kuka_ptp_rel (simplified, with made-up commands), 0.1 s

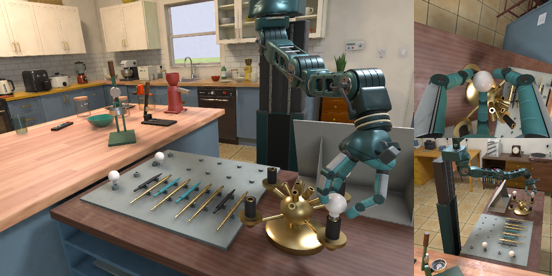R joints -34 68 28 -1 -62 131, 674 317 177, 35 -36 -87, -32 -91 25, 44, tips 0 -31 153, 26 15 152, -26 15 153. Torso joints 743. Base. Camera 1201 335 481, -82 -48 -31, -49 87 -6

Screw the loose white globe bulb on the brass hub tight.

PTP_REL {A1 0.89, A2 -2.65, A3 5.81, A4 4.46, A5 -5.10, A6 -10.31}
GRIP(54.1)
SET_index({index_x -1.0, index_y -0.4, index_z 0.0})
